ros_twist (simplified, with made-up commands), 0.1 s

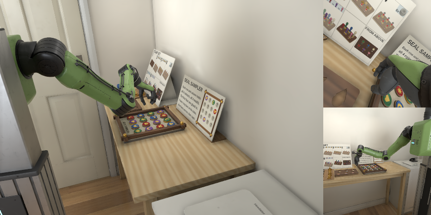R 511 -506 61, -1 0 -100, 20 -98 -1, 27, tips 15 26 124, 23 67 126, 7 68 126, -10 40 66. Base. Camera -773 -412 561, 91 -12 -39, -16 -99 -7

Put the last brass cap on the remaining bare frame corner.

twist: {linear: {x: 0.059, y: -0.177, z: 0.013}, angular: {x: 0.02, y: -0.03, z: -0.19}}
gripper: {position: 0.027}
thumb: {thumb_x: 0.000, thumb_y: 0.000, thumb_z: 0.000}
index: {index_x: 0.000, index_y: 0.000, index_z: 0.000}
middle: {middle_x: 0.000, middle_y: 0.000, middle_z: 0.000}
ring: {ring_x: 0.000, ring_y: 0.000, ring_z: 0.000}
cmd_vel: {linear: {x: 0.000, y: 0.000}, angular: {z: 0.00}}
